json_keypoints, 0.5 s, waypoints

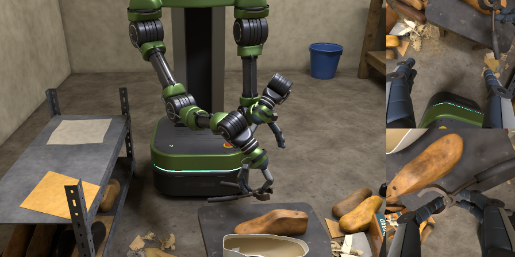R 667 188 376, 13 5 -99, -38 -92 -10, 29, tips 0 -21 143, 12 25 146, -12 25 146. L 461 244 429, 34 3 -94, 31 -95 8, 126, tips 0 75 146, 12 -74 147, -12 -74 147. Camera 1694 23 1129, -89 -3 -45, -2 100 -2
{"right": {"points": [651.2, 181.7, 494.6, 676.0, 210.5, 378.1, 657.4, 165.4, 373.4], "thumb": [0.0, -21.2, 142.6], "index": [11.5, 25.4, 146.4], "middle": [-11.5, 24.5, 146.0]}, "left": {"points": [420.3, 240.5, 541.6, 484.0, 174.6, 435.2, 439.0, 313.0, 422.8], "thumb": [0.0, 75.0, 145.7], "index": [11.5, -74.1, 146.5], "middle": [-11.5, -74.1, 146.5]}}

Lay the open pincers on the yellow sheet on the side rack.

{"right": {"points": [636.0, 14.7, 584.6, 677.1, 44.8, 474.6, 665.2, 13.8, 466.9], "thumb": [0.0, 3.8, 132.5], "index": [11.5, 0.9, 137.4], "middle": [-11.5, 2.4, 137.9]}, "left": {"points": [420.2, 240.4, 541.6, 483.9, 174.6, 435.1, 438.9, 313.0, 422.8], "thumb": [0.0, 74.9, 145.7]}}
